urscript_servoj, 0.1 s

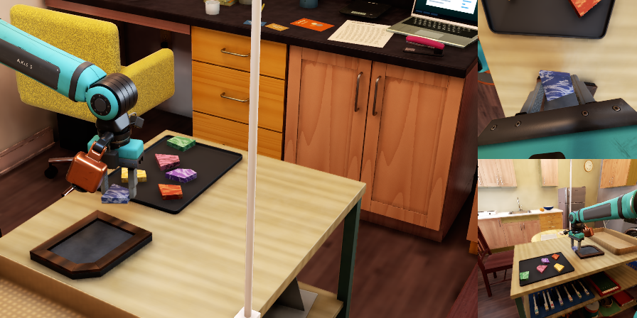R joints -23 -11 117 0 74 79, 496 188 900, 0 0 -100, 83 56 0, 54. Camera 1722 -615 1741, -64 61 -46, 68 73 2
servoj([-0.4065, -0.1894, 2.0389, 0.0046, 1.2890, 1.3764])
rq_move(131)

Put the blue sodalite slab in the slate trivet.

servoj([-0.2635, -0.1995, 2.0645, -0.0043, 1.2731, 1.3930])
rq_move(137)
